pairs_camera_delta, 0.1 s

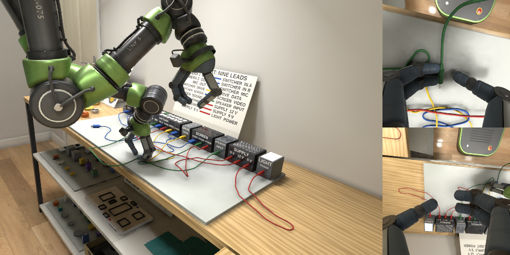R 4 -53 678, -9 94 33, -81 -26 52, 25, tips 0 -22 130, 12 20 131, -12 21 131. L -188 105 974, -7 94 32, -77 -26 59, 20, tips 0 19 129, 12 -18 131, -12 -19 131. Base. Camera 447, 7 -94 -33

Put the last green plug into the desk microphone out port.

R: grip=-1 thumb thumb_x=+0 thumb_y=+0 thumb_z=+0 index index_x=+0 index_y=+0 index_z=+0 middle middle_x=+0 middle_y=+0 middle_z=+0 | L: position x=+1 y=+3 z=+0 rotation rx=+0.1 ry=+0.0 rz=+0.1 grip=-1 thumb thumb_x=+0 thumb_y=+0 thumb_z=+0 index index_x=+0 index_y=+0 index_z=+0 middle middle_x=+0 middle_y=+0 middle_z=+0 | base forward=+0 left=+0 turn_left=+0.0
